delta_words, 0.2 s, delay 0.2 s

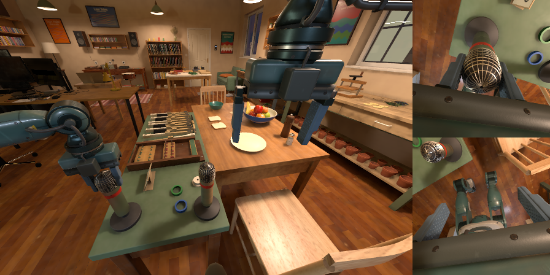R 115 129 214, 0 100 0, 100 0 -6, 110. L -286 325 268, 0 100 -1, 94 0 34, 49. Base. Camera 505, 0 53 85, 100 0 0

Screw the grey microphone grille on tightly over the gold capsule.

R away 1 tipaway 0 L left 1 away 1 tipaway 1 cw 55 tipright 1 close 9 B500500500
